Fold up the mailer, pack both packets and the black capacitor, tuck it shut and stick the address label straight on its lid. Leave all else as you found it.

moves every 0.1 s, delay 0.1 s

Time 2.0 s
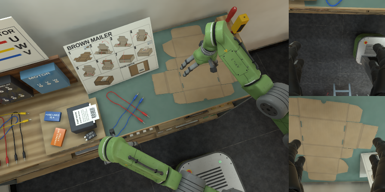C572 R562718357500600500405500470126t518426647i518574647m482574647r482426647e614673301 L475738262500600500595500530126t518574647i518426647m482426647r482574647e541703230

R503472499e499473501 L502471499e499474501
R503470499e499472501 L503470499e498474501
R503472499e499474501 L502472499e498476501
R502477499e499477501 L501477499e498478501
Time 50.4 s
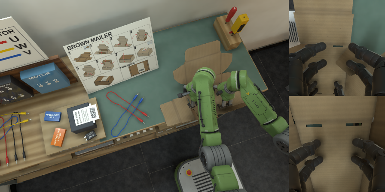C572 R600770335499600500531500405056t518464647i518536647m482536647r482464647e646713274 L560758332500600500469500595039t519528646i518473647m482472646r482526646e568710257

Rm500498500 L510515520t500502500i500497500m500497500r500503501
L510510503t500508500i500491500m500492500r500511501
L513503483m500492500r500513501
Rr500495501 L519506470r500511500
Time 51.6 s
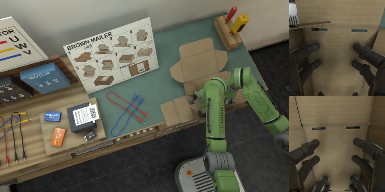C572 R604764337500600501531501405061t518461647i518538648m482538647r482456648e647712274 L575770327500600500469500595058t519536646i518462646m482462646r482538646e573717250

R561494512505502501500r500504499 Lt500491499i500514499m500514499r500486499
R561497510505502501500 Lt500489498i500518498m500518498r500482498
R555498506505503501500 Lt500495499i500514499m500514499r500486499
R544501494507503501500 Lt500501500i500506500m500505500r500494500
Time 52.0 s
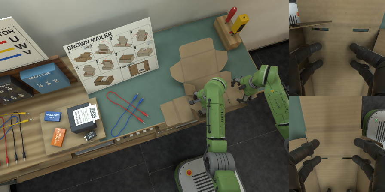C572 R624761341498600507528507404061t518461647i518539647m482539647r482460647e658714267 L575770326500600501469500595048t519530646i518465645m482465645r482535646e573717250

R532505481509503501500 Lt500505501i500499501m500498501r500502501
R519509468512504501500 Lt500506502i500497502m500496502r500504502
R511510461513504502500 Lt500507502i500496502m500495502r500505502
R507510459513504502500e521503432 Li500495502m500494502r500506502
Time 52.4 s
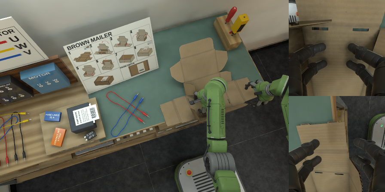C572 R642762335495598520522521405062t518461647i518539647m482539647r482460646e665718250 L575770326500600501469499595037t519526645i518473644m482474644r482527645e573717250

R507511459512504502500 Lt500507501i500494502m500493502
R506511459512503502500
R504511460511501503500e529495441 Lt500507501i500493502m500492502r500507501e500502497
R494508469506494502500
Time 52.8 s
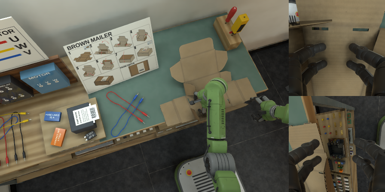C572 R645765320494593536517537409062t518461647i518539647m482539647r482461646e675718223 L575770326500600501469499595039t519528645i518473644m482474644r482527645e573717250

R484506481500487500500 Lr500507502
R485504492498488500500
R492503498 Lr500506502
Li500493503
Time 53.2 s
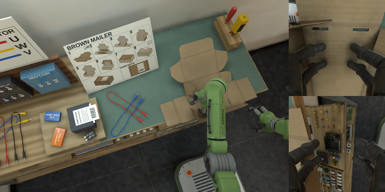C572 R641768308487590541527543414062t518461647i518539647m482539647r482461646e682717214 L575770326500600501469499595041t519530645i518473644m482473644r482528645e573717250

hold
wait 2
Lm500492502
R499501502
hold
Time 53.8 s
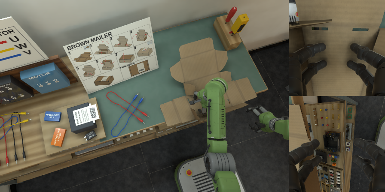C572 R641768308487590540528543414062t518461647i518539647m482539647r482461646e682717214 L575770326500600501469499595042t519531645i518473644m482473644r482528645e574717250

hold
hold
R494501511
R489500520500500499500
R489496526
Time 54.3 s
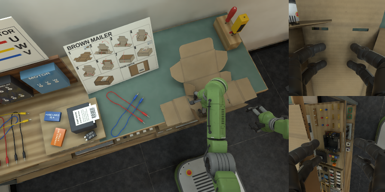C572 R640768309487590540528543414062t518461647i518539647m482539647r482461646e681717215 L575770326500600501469499595042t519531645i518473644m482473644r482528645e574717250

R491494526
R489493526
R485494524
R480495520
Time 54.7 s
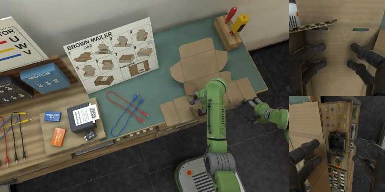C572 R636766320487591540528542414062t518461647i518539647m482539647r482463646e676721226 L575770326500600501469499595042t519531645i518473644m482473644r482528645e574717250

R477496515
R475496507r500497500
R475496499
R476496491
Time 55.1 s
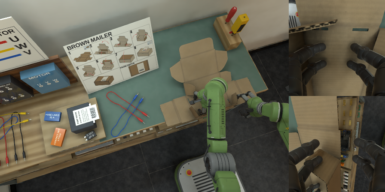C572 R627764326488591541528542414062t518461647i518539647m482539647r482462646e672722235 L575770327500600501469499595043t519531645i518473644m482472644r482528645e574717250

R478497485r500498501
R481499481
R485503478
R489506476
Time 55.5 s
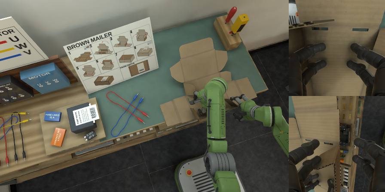C572 R618763320488590541528543414062t518461647i518539647m482539647r482459647e674722237 L575770327500600501469499595043t519531645i518472644m482472644r482528645e574717250

R492506479
R492497494r500502499
R492486512
R491481523r500502499
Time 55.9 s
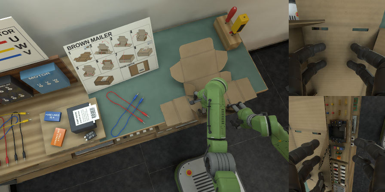C572 R615764312487590541528543414062t518461647i518539647m482539647r482459647e677722235 L575770326500600501469499595043t519531645i518473644m482472644r482528645e574717250

R492482527r500502500
R495483528r500501500
R500482528
R512475523e488499514 Le500503497
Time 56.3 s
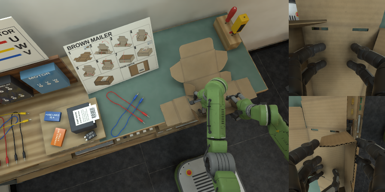C572 R612756322487591540528542414062t518461647i518539647m482539647r482461646e669721243 L575770327500600501469499595043t519531645i518472644m482472644r482528645e574717250

R523470522498500499500t500503500r500503500
R526477534492500497500t500508500m500500499r500508500
R522490550486500495500t500503500i500495499m500496499r500504500
R519499562482500494500t500507499i500486498m500487498r500511498
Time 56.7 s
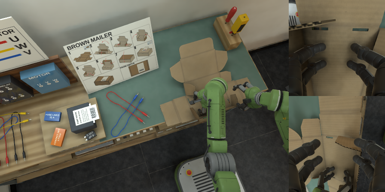C572 R619746333488593536529538412059t518464647i518539647m482539647r482464647e663719251 L575770326500600501469499595043t519532645i518473644m482472644r482528645e574717250

R517502566481500493500t500502500i500498500m500498500r500502500
R516505562482500494500t500505500i500497500m500496500r500504500
R513511553484500495500i500497501m500496501r500501501
R509524536490501496500m500496500
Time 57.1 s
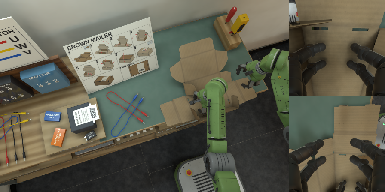C572 R627747358496599510531511406047t518470646i518533646m482533646r482470646e654706282 L575770327500600501469499595043t519532645i518472644m482472644r482528645e574717250

R503537519496501497500t500502500i500497500m500497500r500503500
R497544505500500499500t500515496i500481494m500481495r500521494
R492542499t501500500i500499500m500499500r500501500
R484532493t500496501m500503501r500495501
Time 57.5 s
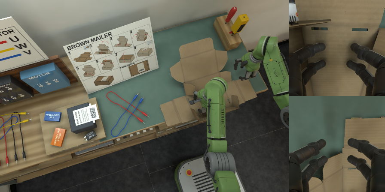C572 R629760368500600499531499405032t518476646i518524645m482525645r482477645e652703295 L575770327500600501469499595043t519531645i518472644m482471644r482527645e574716250

R478521489
R483510491501500500500
R492504496
R498501500i500501500
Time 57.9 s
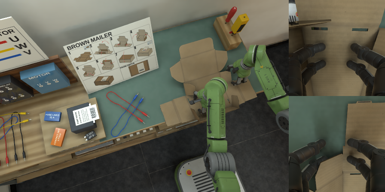C572 R623769365500600500531500405038t518473647i518527647m482527646r482473646e649708293 L575770327500600501469499595043t519531645i518472644m482471644r482528645e574716250

hold
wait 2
R500500499
hold
R499500499
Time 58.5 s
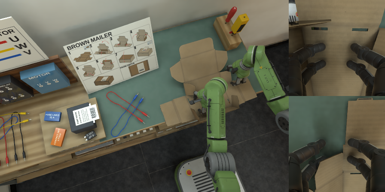C572 R623769365500600500531500405039t518473647i518528647m482528646r482472646e649708292 L575770327500600501469499595043t519531645i518472644m482471644r482527645e574716250

hold
hold
hold
R501492492
R502483484
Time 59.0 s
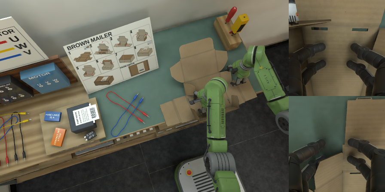C572 R623769364500600500531500405039t518473647i518528647m482528646r482472646e649708292 L575770327500600501469499595043t519531645i518472644m482471644r482527645e574716250

R501480479
R499482478
R494485477r500501500
R489487478r500502500
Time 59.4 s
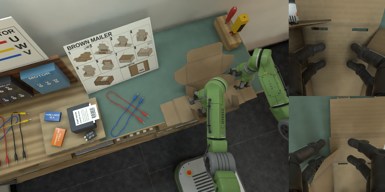C572 R623761356500600501531501405039t518472647i518528647m482528646r482471647e651709285 L575770327500600501469499595043t519531645i518472644m482471644r482528645e574716250

R482489482
R477492487r500503500
R474496495
R472500501
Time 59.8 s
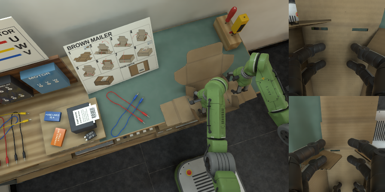C572 R616757349500600501531500405039t518473647i518528647m482528646r482472647e649709281 L575770327500600501469499595043t519532645i518472644m482471644r482528645e574716250

R472506506
R473510508
R477515509
R482515508
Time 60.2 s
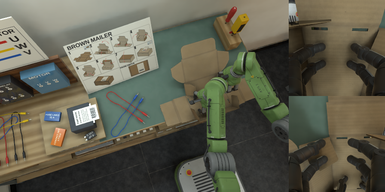C572 R604760351501600500531500405039t518472647i518528647m482528646r482474647e643707285 L575770327500600501469499595043t519532645i518472644m482471644r482528645e574716250

R495506502r500499500
R507493496t500498500i500502500m500502500r500496500
R514485493r500495500
R514479493t500498500
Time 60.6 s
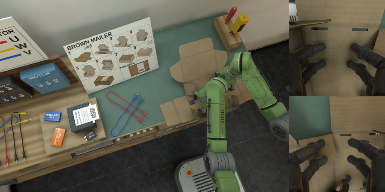C572 R603760351500600500531500405041t518471647i518529647m482529646r482472647e642708286 L575770327500600501469499595043t519531645i518472644m482471644r482528645e574716250

R513470496r500497500
R512463500
R508464511501500500500r500500499
R504470523502500500500r500501500
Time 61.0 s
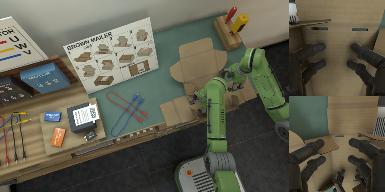C572 R609748350500600501531501405043t518470647i518530647m482530646r482469647e645704284 L575770327500600501469499595043t519532645i518472644m482471644r482528645e574716250

R500476536504500501500
R497481545505500502500
R495483551506500502500
R494484551506500502500
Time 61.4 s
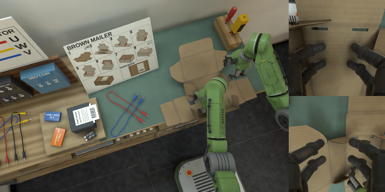C572 R608738366498600506531507405043t518470647i518530647m482530646r482470647e643697293 L575770327500600501469499595043t519532645i518472644m482471644r482528645e574716250

R493490547505500501500
R492498543
R491508539501500500500
R490514534500500500500
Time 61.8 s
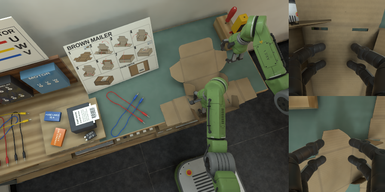C572 R606735383497599510531511405043t518470647i518530647m482530646r482470647e639687308 L575770327500600501469499595043t519532645i518472644m482471644r482528645e574716250

R493511521
R497504508
hold
hold
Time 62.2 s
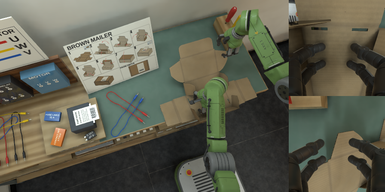C572 R603739392497600510531510405043t518470647i518530647m482530646r482470647e636678316 L575770327500600501469499595043t519531645i518472644m482471644r482528645e574716250

R500513499500500500500
R500525497498500500500
R501532496
R501528496499500500500
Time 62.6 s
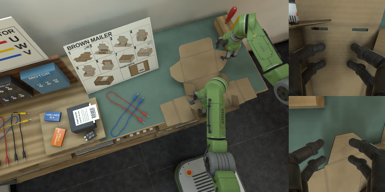C572 R603745391497600508531509405043t518470647i518530647m482530646r482470647e636680315 L575770327500600501469499595043t519532645i518472644m482471644r482528645e574716250

R502518492499500500500
R503503489499500500500t500503500i500497500m500498500r500503500
R504490486t500505500i500495500m500496500r500505500
R505482483t500505500i500495500m500496500r500505500
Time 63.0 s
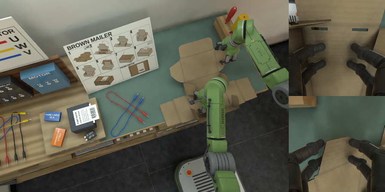C572 R605750388497600507531507405040t518472647i518528647m482529646r482471647e637685313 L575770327500600501469499595043t519532645i518472644m482471644r482528645e574716250

R505480482t500505500i500495500m500496500r500505500
R505481483t500505500i500495500m500496500r500505500
R505482484t500505500i500495500m500496500r500505500
R505482484t500499500i500495500m500496500r500505500
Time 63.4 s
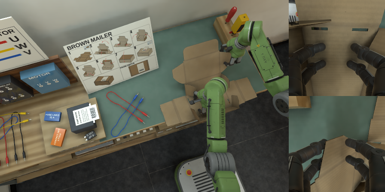C572 R607742381497600508531508405028t518478647i518522647m482524646r482477647e639691307 L575770327500600501469499595043t519532645i518472644m482471644r482528645e574716250

R505483484i500495500m500496500r500505500
R504484485i500495500m500496500r500505500
R502489491i500495500m500496500r500505500
Ri500495500m500496501r500501500
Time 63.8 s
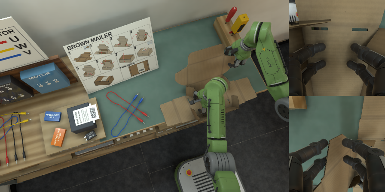C572 R609736375497600508531508405024t518476647i518517647m482520646r482482647e641692302 L575770327500600501469499595043t519532645i518472644m482471644r482528645e574716250

Ri500495500m500496501
Ri500495500m500495500
Ri500495500m500494500
Ri500495500m500494500
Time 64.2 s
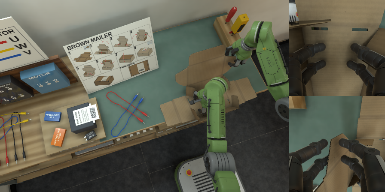C572 R609735374497600507531507405018t518476647i518511647m482514647r482483647e641692302 L575770327500600501469499595043t519532645i518472644m482471644r482528645e574716250

Ri500494500m500494500
Rm500494500 L499511497t500504501i500493502m500494502
Rt500501500i500498499m500498499r500503499 L498502500i500492502m500493502r500508501
Rt500506498i500493496m500492496r500510497 L498490503499499500500t500500501i500499502m500500502r500500501
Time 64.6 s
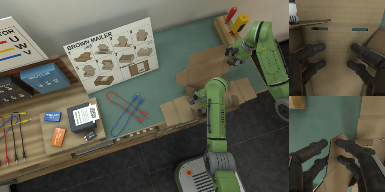C572 R609735374497600507531507405012t518476647i518505647m482507647r482483647e641692302 L575770327500600501469499595044t519532645i518472644m482471644r482528645e574716250

Rt500511497i500487493m500487493r500516494 L498479505500491500500t500493501i500503502m500503502r500497502
Rt500512496i500485492m500486493r500517493 L497470504500482500500t500489501i500507501m500508501r500496501
Rt500508498i500489494 L497468500500469500500t500496500m500505500r500496500
Rt500506498r500516493 L497467498500458500500t499499500i500502500m500502500r500498500
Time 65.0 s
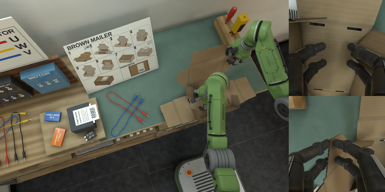C572 R609735375497600506531507405001t518483645i518500644m482502644r482486646e641692302 L574762329500600500453500588035t519525647i518473647m482473647r482528647e573714252

Rr500517493 L496468497500451500500t499495498i500509498m500508498r500490498
Rm500491496 L493471497500449500500t500490497i500515496m500514496r500485496
Ri500492496m500490495r500516493 L487479494500449500500t500488496i500517494m500517494r500483494e496490501
L481486492500451500500t500504502i500496502m500496502r500504502
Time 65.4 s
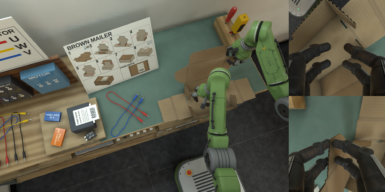C572 R609735374498600506531507405000t518483645i518499643m482502644r482487646e641692302 L572751328500600500411500546022t518520645i518481645m482481645r482519645e573711253

L476494490499454500500
L475503489499459500500i500489503
L482512492500472500500m500496501
L491520495500486500500
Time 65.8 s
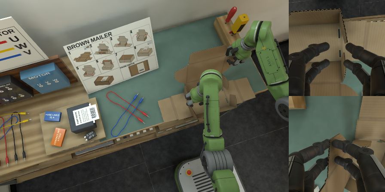C572 R609735374498600507531507405000t518483645i518499643m482502644r482487646e641691302 L563748324500600500402500481028t518523647i518479647m482478647r482521647e570711251

L497515498500495500500
L499506499
hold
Le500486499
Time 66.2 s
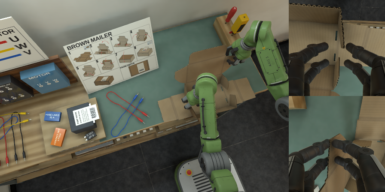C572 R609735374498600507531507405000t518483645i518499643m482502644r482487646e641691302 L561754323500600500405500468030t518523647i518477646m482477647r482523647e569715250

L501499499
hold
Rt500507497i500493497 L501499499
L501498498
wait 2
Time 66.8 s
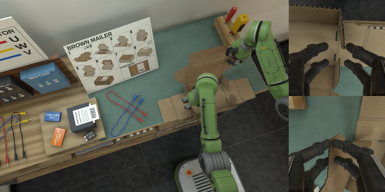C572 R609735374498600507531507405000t518483645i518499643m482502644r482487646e641691302 L561753323500600500405500469030t518523647i518477646m482477647r482523647e569715250

hold
L494510505500502501500
Ri500494498 L490520510499504501500
L492524509499504500500
L497522506t500496500i500502501m500503500r500497500
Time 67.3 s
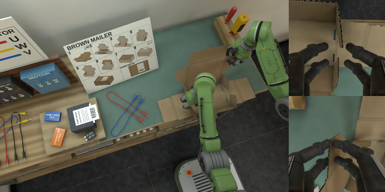C572 R609735374498600507531507405000t518483645i518499643m482502644r482487646e641691302 L559757325499600500404499471030t518523647i518477646m482477647r482523647e568716252

L500514502501501500500t500494500i500504501m500506500r500494500
Rt500506498i500495498m500491496r500515493 Lt500494500i500505500
Lt500494500i500506500m500506500r500494500
Lt500494500i500506500m500506500r500494500
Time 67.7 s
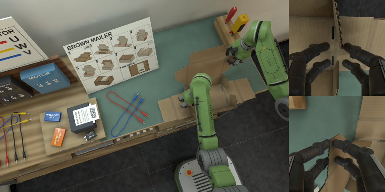C572 R609735374498600507531507405000t518483645i518499644m482502644r482487646e641691302 L558764327500600499404500473022t518518647i518480647m482482647r482518647e568718252

Lt500494500i500506500m500506500r500494500
Lt500494500i500506500m500506500r500494500
Lt500494500i500506500m500506500r500494500
Lt500494500i500506500m500506500r500494500
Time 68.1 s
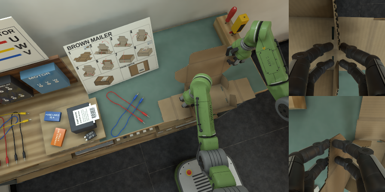C572 R609735374498600507531507405000t518483645i518499644m482502644r482487646e641691302 L558764327500600500404500473007t518511647i518487647m482488647r482511647e568718252

Li500506499m500506499r500494499
Lt500498499i500503499m500503499r500497499
Lt500494497i500508496m500508496r500492496
Lt500490495i500514493m500514493r500486493
Lt500489494i500516492m500516492r500484492
R501500497 L501499499
